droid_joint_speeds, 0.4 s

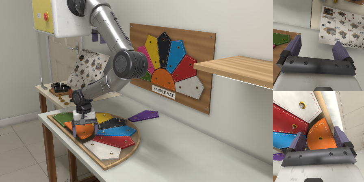R joints 2 59 -105 120 -14 -62 33, -36 -278 53, 0 0 -100, -95 33 0, 85. L joints 60 63 -71 137 75 -94 72, 346 254 378, 0 0 -100, 0 100 0, 94. Torso joints 566. Base. Camera -551 -1387 639, 56 77 -31, 81 -59 0

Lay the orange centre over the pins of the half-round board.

[0.00, 0.00, 0.00, -0.02, 0.00, 0.02, 0.00, 0.22, 0.00, 0.00, 0.00, 0.00, 0.00, 0.00, 0.00, 0.00, 0.000, 0.000, 0.000, 0.000]
